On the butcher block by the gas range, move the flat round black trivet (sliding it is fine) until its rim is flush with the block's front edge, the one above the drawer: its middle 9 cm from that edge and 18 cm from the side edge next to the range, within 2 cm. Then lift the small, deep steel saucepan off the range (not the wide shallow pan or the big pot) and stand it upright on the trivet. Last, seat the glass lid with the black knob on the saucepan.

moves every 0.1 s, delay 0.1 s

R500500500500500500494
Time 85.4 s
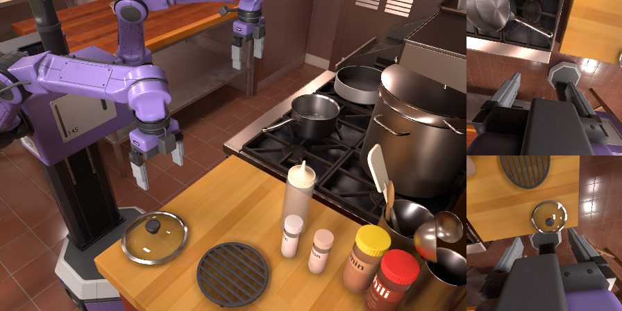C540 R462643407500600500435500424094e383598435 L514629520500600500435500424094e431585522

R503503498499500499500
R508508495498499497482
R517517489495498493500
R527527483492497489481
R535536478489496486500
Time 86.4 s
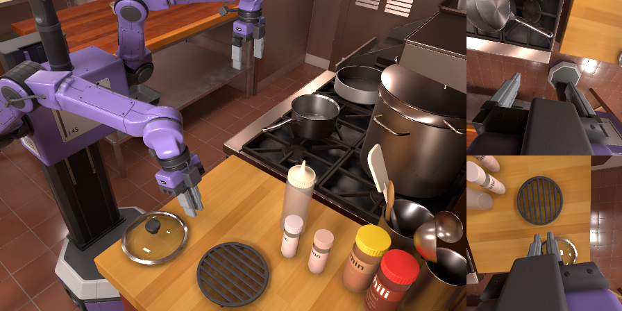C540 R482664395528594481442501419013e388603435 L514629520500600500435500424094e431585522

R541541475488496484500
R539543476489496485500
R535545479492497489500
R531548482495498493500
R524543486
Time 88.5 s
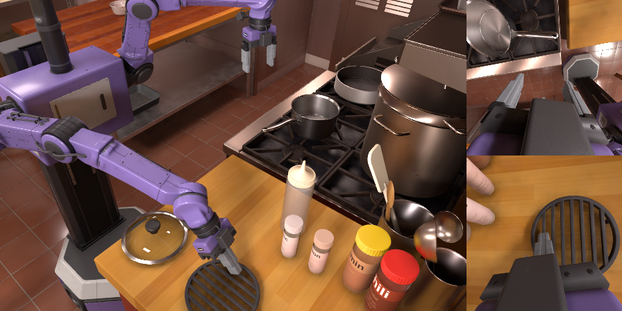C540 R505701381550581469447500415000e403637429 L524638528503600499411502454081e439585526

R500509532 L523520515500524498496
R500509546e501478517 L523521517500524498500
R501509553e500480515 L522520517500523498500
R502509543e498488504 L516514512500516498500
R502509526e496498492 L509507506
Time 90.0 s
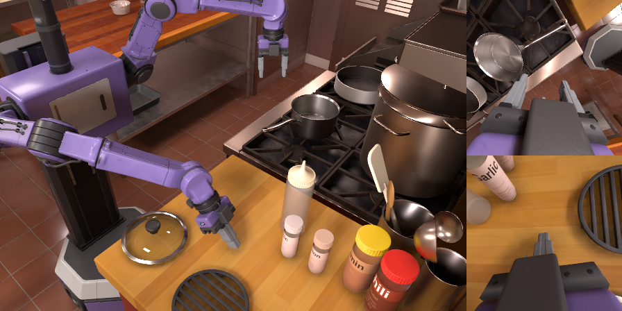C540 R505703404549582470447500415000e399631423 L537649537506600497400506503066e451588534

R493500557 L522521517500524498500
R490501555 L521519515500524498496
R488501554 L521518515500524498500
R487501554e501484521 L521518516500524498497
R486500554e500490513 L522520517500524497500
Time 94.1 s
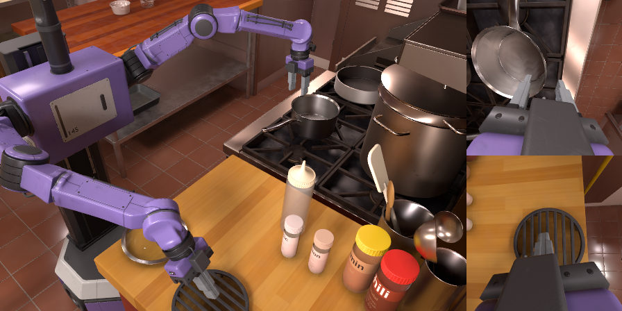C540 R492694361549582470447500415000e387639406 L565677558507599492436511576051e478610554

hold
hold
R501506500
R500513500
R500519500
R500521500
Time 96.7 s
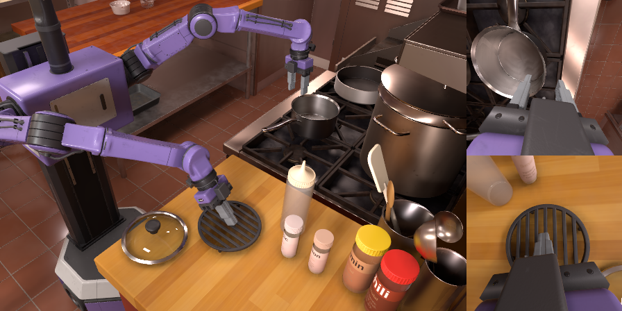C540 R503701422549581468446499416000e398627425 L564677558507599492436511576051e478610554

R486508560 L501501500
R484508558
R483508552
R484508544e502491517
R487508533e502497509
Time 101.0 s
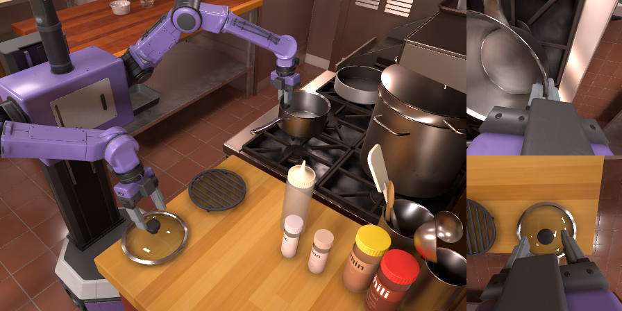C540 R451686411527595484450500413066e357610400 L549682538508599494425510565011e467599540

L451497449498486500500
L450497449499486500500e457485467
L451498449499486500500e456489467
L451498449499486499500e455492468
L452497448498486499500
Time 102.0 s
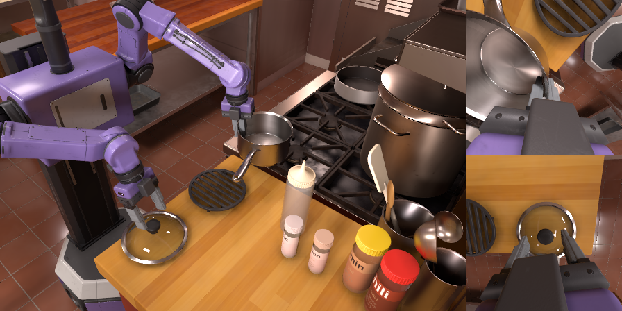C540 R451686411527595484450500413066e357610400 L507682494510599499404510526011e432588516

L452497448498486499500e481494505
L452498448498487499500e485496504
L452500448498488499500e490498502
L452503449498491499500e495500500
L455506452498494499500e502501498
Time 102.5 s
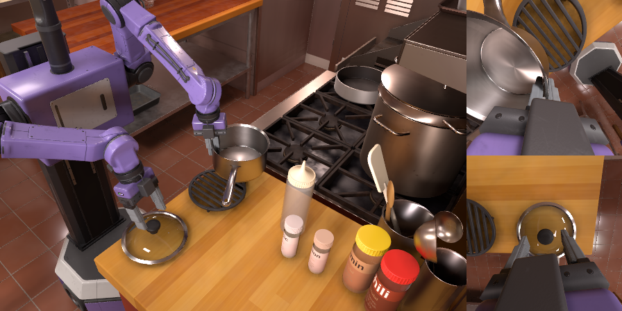C540 R450686411527595484450500413066e357610400 L487683472510599501401510505011e424587517

L459508456e507503497
L469507466e510503498
L478505477e509502499
L489501488e506501500
hold
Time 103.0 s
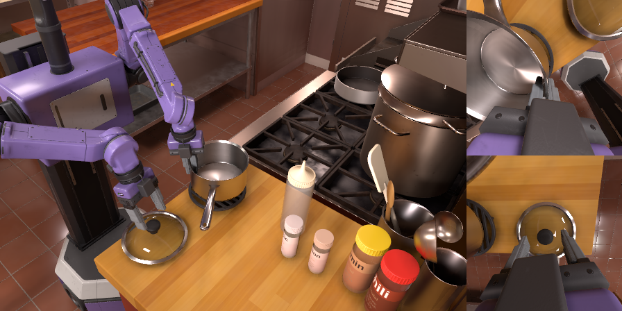C540 R450686411527595484450500413066e357610400 L472687456510600501400510501011e427588516

hold
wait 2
L500498500499500497500
L500502501
L499508502e507501500
L499512502e514502500
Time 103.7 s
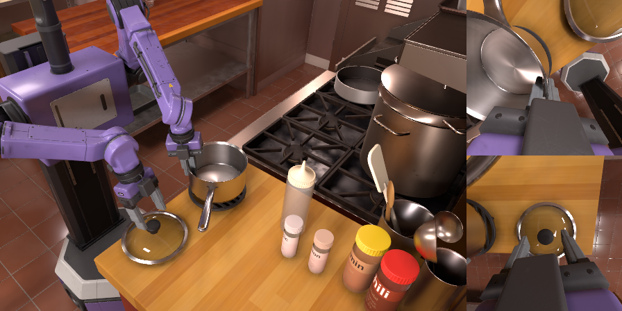C540 R451686411527595484450500413066e357610400 L472687456511599500401511501011e427588516

L500513501
L501509500
hold
L499501500500500499531
hold
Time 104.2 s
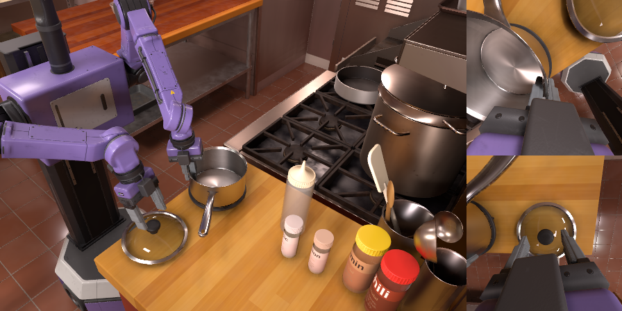C540 R451686411527595484450500413066e357610400 L472692456511599500401511501011e432589515

hold
hold
hold
hold
R500506500 L499491500e505497508
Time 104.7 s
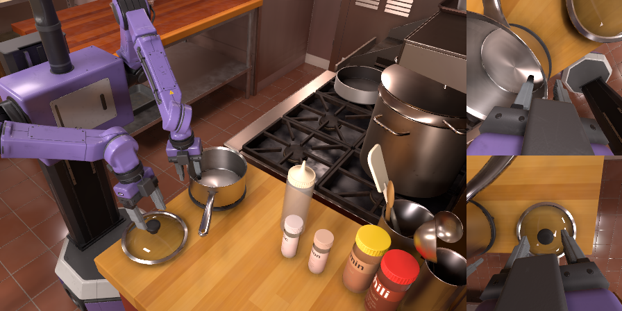C540 R450686411527595484450500413066e357610400 L472692456511599500401511501042e431589515

R500513500 L498480500e507494515
R500522500 L496462500
R500526500 L497449502
R500524500 L503441510
R499519500 L513444521
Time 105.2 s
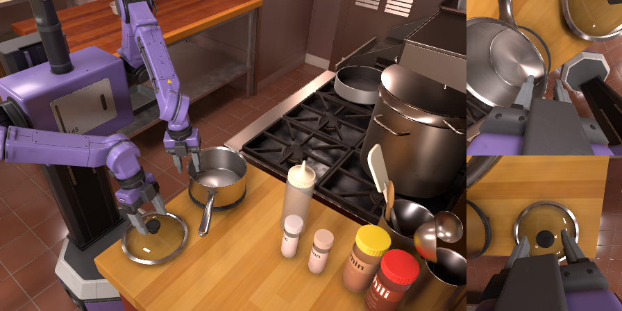C540 R451692411527595484450500413066e359612400 L471682456512599500401512501042e432585522

R500511501 L527458534
R500505501500500500460 L539474544
R501501501500500500460 L546486549
R500500500500500500460 L548490551
R500500500500500500490 L547491550
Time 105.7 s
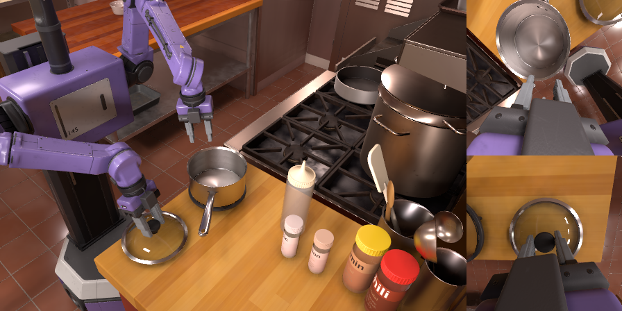C540 R450697411527595484450500413040e360614399 L482665470511599499401511501042e434581537

R500500500500500500490 L544492547e521502534
R500500500500500500490 L536494538e523505532
L526495527e522506527
L514498515
L506499506
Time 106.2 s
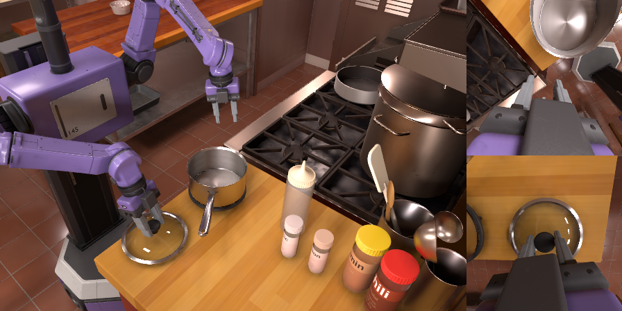C540 R450697411527595484450500413040e360614399 L499661489511599499401511501042e443582551

hold
L500499500500500500500
hold
hold
hold
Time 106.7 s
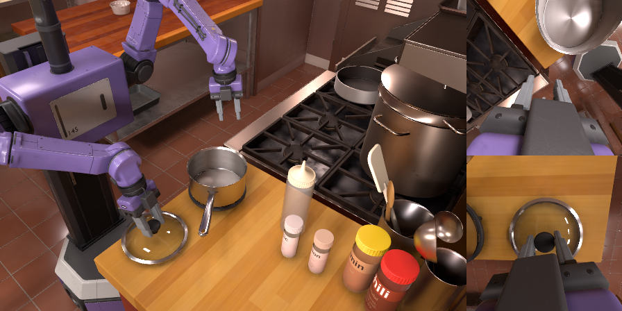C540 R450697411527595484450500413040e360613399 L501661491511599500401511501042e444582553

R500492500e498500499
R501482501e496496501
R503464504e494490505
R505449506e494483509 L499500500
R507437509e495480512
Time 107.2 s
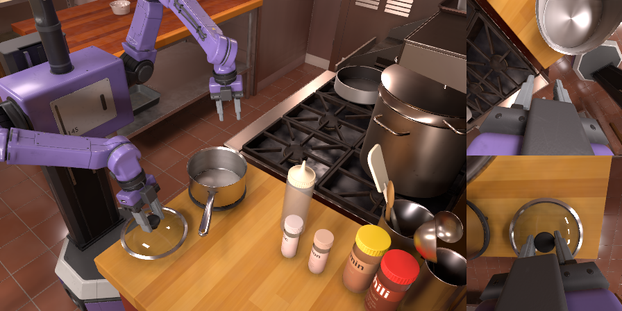C540 R451690411527595485450500413040e359612400 L501661490511599500401511501042e444582553

R510434510e498479515
R515437516e507480519
R522444523
R532460533
R540478541e540492530
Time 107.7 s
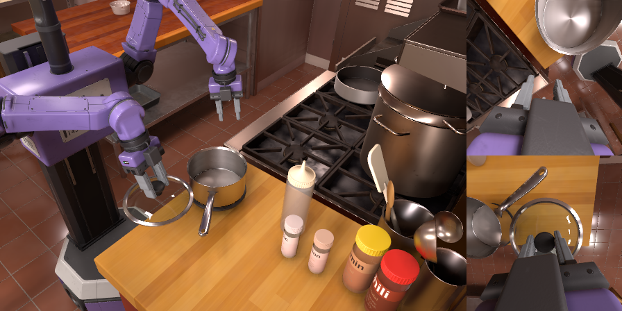C540 R457664418526595485450500413040e360604406 L501661490511599500401511501042e444582553

R545493547e547499532
R546500548e548505534
R546503548e548509537
R546504547e547513540
R545504547e545517542
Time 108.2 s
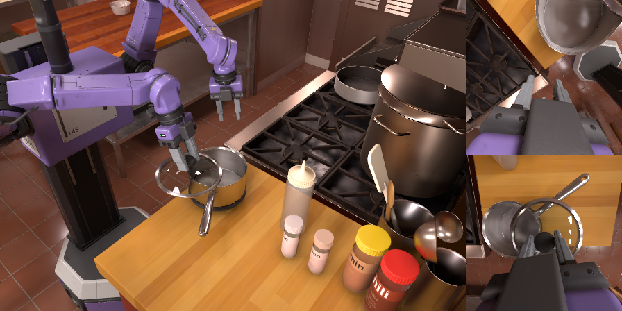C540 R476661438526595484450500414040e379603421 L501661490511599500401511501042e444582553

R543504545e542520543
R534503536
R524502525
R513500513
R505499504
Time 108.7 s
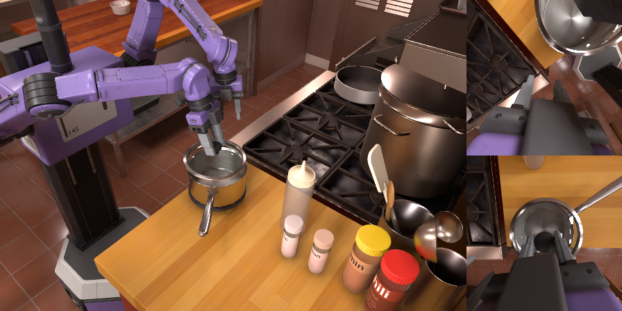C540 R491663454526595484450500413040e395611438 L501661491511599500401511501042e444582553

hold
hold
hold
R500504500
R500509500
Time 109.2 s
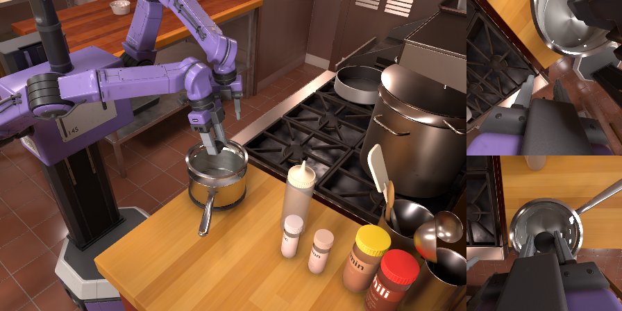C540 R492663455527595484450500413040e397612440 L501661490511599500401511501042e444582553

R500513500
R500513500
R500512500
R499510500
R499509500
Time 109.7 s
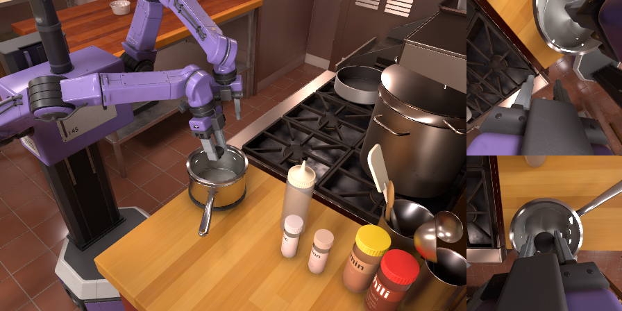C540 R493669455527595484450500413040e397613439 L501661491511599500401511501042e444582553

R499507500
R499505500
hold
hold
hold
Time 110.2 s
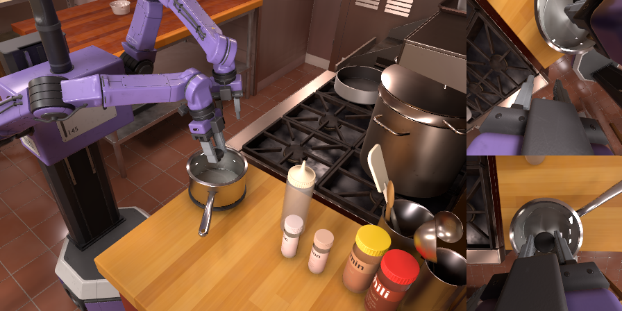C540 R492671455527595484450500413040e397613439 L501661491511599500401511501042e444582553

hold
R500502499500500500530
hold
hold
hold
R500496500
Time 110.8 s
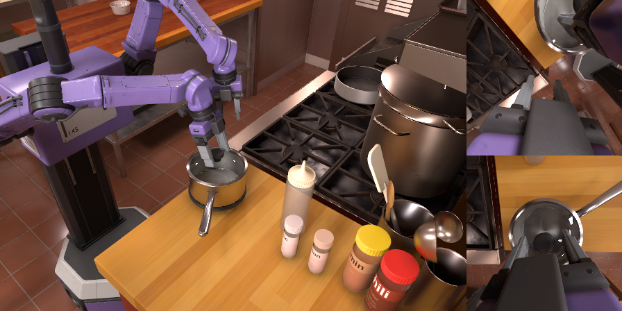C540 R492672455527595484450500413070e397613439 L501661490511599500401511501042e444582553

R500491500
R499479499
R498466499e497494503
R491456495
R481455488
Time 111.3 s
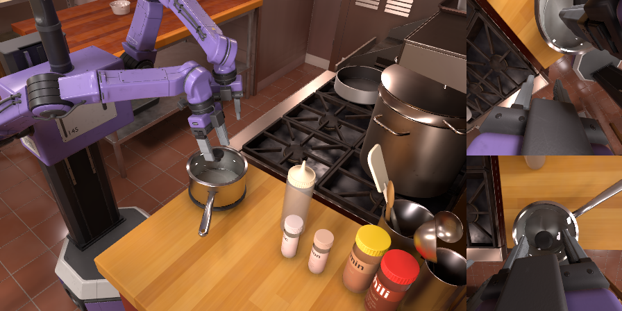C540 R492664454527595484450500413070e397612439 L501661491511599500401511501042e444582553

R471459481
R465466477
R467473478e470480476
R475482483
R485489490
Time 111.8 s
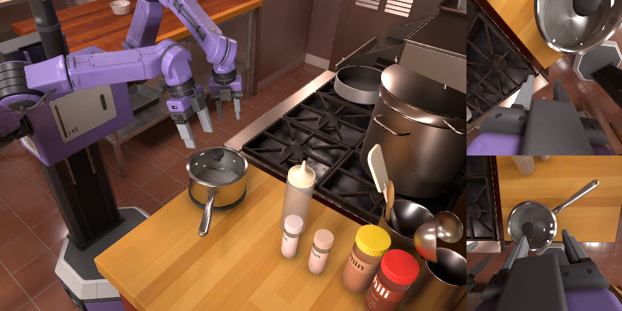C540 R480648446528595484450500413070e386602432 L501661490511599500401511501042e444582553

R493496496
hold
hold
hold
hold
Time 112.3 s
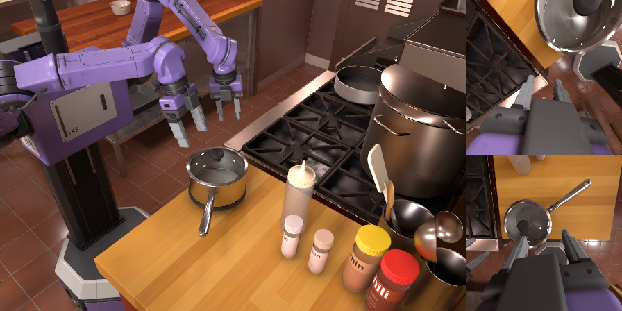C540 R477646445527595484450500413070e382600429 L501661491511599500401511501042e444582553

hold
hold
hold
hold
hold
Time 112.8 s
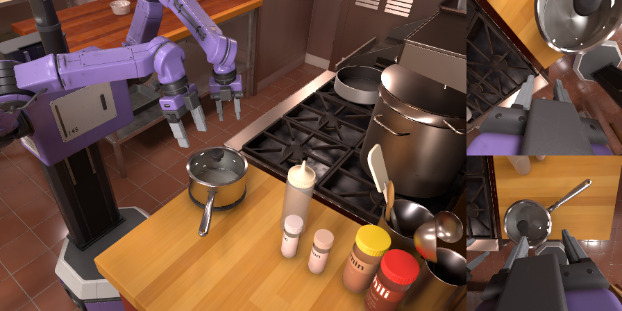C540 R477646445527595484450500413070e382600429 L501661491511599500401511501042e444582553

done
